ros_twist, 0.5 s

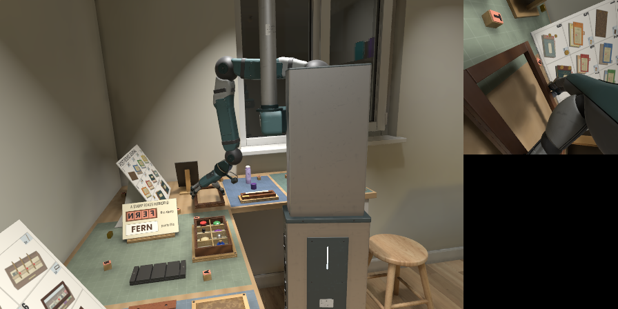R 193 450 48, 42 12 -90, -25 97 1, 96, tips 16 -23 117, 21 116 117, 4 115 120. Base. Camera -1013 220 503, 97 9 -21, 8 -100 -5

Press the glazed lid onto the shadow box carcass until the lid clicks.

twist: {linear: {x: 0.071, y: -0.118, z: 0.037}, angular: {x: 0.01, y: 0.00, z: -0.23}}
gripper: {position: 0.096}
thumb: {thumb_x: -0.002, thumb_y: -0.005, thumb_z: 0.000}
index: {index_x: 0.000, index_y: -0.003, index_z: 0.002}
middle: {middle_x: 0.000, middle_y: -0.002, middle_z: 0.002}
cmd_vel: {linear: {x: 0.000, y: 0.000}, angular: {z: 0.000}}
